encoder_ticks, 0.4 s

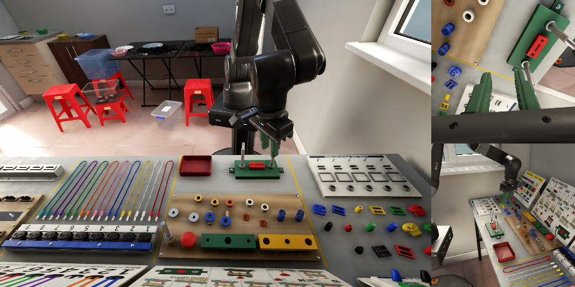R joints -28 36 81 10 67 66, 506 202 954, -14 12 -98, -68 -73 1, 29. Torso joints 435. Base. Camera 929 207 1318, -71 -28 -64, -33 94 -5
1734,2454,2975,2166,2811,2799,29,435,0,0,2048

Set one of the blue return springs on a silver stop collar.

1668,2578,2882,2109,2747,2886,29,435,0,0,2048
